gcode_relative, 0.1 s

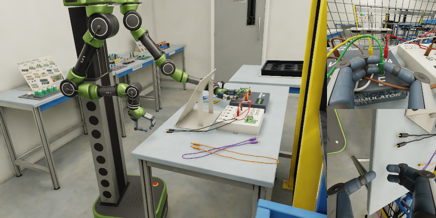R 257 -218 896, 54 0 -84, 84 -1 54, 21, tips 0 -20 130, 12 18 131, -12 18 130. L 744 215 937, 91 -39 -12, -40 -92 -6, 3, tips 0 10 128, 12 -10 130, -12 -11 130. Base. Camera 629 -1438 1505, -21 91 -36, 98 20 -7

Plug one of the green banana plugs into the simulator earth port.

T2 G91 G1 X-0.3 Y0.0 Z-0.9 A0.0 B0.0 C0.0 S0.0
T2 M100 (thumb) 0.0 5.8 4.4
T2 M100 (index) 0.0 -4.8 2.8
T2 M100 (middle) 0.0 -5.5 3.6
